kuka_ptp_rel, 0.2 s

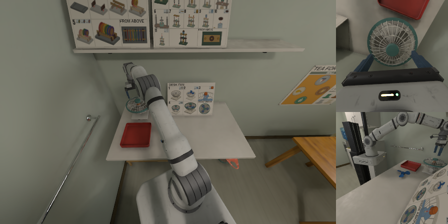R joints -4 57 49 0 75 4, 780 54 227, 0 -1 -100, 0 100 -1, 110. Torso joints 536. Base. Head -24 46. Camera -2 117 789, 64 -28 -72, -41 -91 0

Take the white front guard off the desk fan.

PTP_REL {A1 -0.10, A2 2.59, A3 -4.91, A4 0.01, A5 2.34, A6 0.09}
